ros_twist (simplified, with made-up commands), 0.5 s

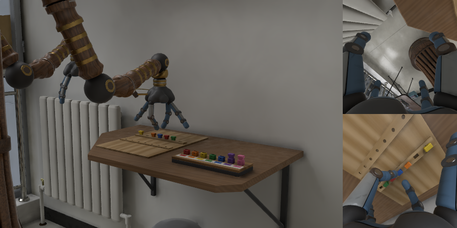R 624 -357 72, 0 0 -100, 99 -17 0, 23, tips 0 -21 179, 145 0 159, 0 21 179, -146 0 158. L 592 85 175, 0 0 -100, 0 -100 0, 195, tips 0 110 179, 110 0 179, 0 -110 179, -110 0 179. Camera -939 -1260 432, 87 47 -17, 48 -88 0

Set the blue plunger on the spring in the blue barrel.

right_twist: {linear: {x: -0.002, y: 0.000, z: -0.053}, angular: {x: 0.00, y: 0.00, z: 0.00}}
right_gripper: {position: 0.023}
right_thumb: {thumb_x: 0.000, thumb_y: 0.000, thumb_z: 0.000}
right_index: {index_x: 0.000, index_y: 0.000, index_z: 0.000}
right_middle: {middle_x: 0.000, middle_y: 0.000, middle_z: 0.000}
right_ring: {ring_x: 0.000, ring_y: 0.000, ring_z: 0.000}
left_twist: {linear: {x: 0.000, y: 0.000, z: 0.000}, angular: {x: 0.00, y: 0.00, z: 0.00}}
left_gripper: {position: 0.195}
left_thumb: {thumb_x: 0.000, thumb_y: 0.000, thumb_z: 0.000}
left_index: {index_x: 0.000, index_y: 0.000, index_z: 0.000}
left_middle: {middle_x: 0.000, middle_y: 0.000, middle_z: 0.000}
left_ring: {ring_x: 0.000, ring_y: 0.000, ring_z: 0.000}
